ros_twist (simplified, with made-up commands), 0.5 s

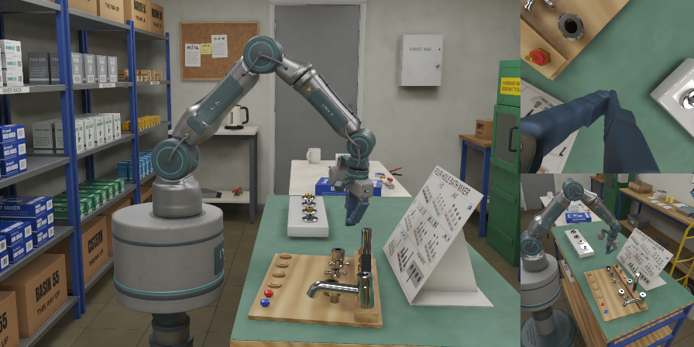R 567 -27 92, -7 16 -98, -42 89 18, 0. Base. Camera 395 -1672 528, -6 98 -17, 100 6 0

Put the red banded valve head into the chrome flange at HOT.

twist: {linear: {x: 0.014, y: -0.071, z: 0.013}, angular: {x: 0.00, y: 0.00, z: 0.25}}
gripper: {position: 0.032}
cmd_vel: {linear: {x: 0.000, y: 0.000}, angular: {z: 0.000}}
